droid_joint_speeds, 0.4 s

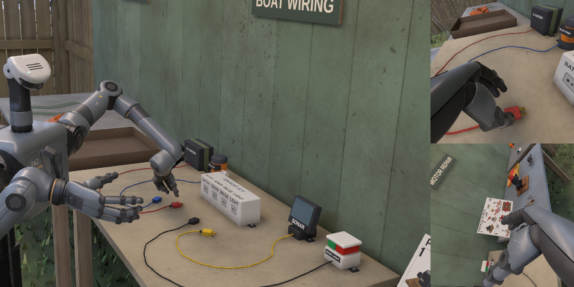R joints -4 46 36 133 -110 60 -77, 492 -256 383, 60 80 -1, 75 -57 -33, 96, tips 17 -13 122, 29 106 123, 6 107 125, -18 107 121. L joints -10 113 -17 115 -114 86 -3, 344 540 70, 32 33 -89, 75 -66 2, 41, tips 17 -18 123, 26 -75 124, 6 -76 125, -13 -40 67. Torso joints 778. Base. Camera 991 -1384 858, -23 93 -28, 97 25 3

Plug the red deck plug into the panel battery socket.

[0.00, 0.00, 0.00, 0.00, 0.00, 0.00, 0.00, 0.00, 0.000, 0.000, 0.000, 0.000, 0.000, 0.000, 0.000, 0.000, 0.000, 0.000, 0.000, 0.000, 0.06, -0.10, -0.01, -0.07, 0.05, 0.06, -0.17, 0.57, 0.000, 0.000, 0.000, 0.000, 0.000, 0.000, 0.000, 0.000, 0.000, 0.000, 0.000, 0.000, -0.002, 0.000, 0.000, 0.000]
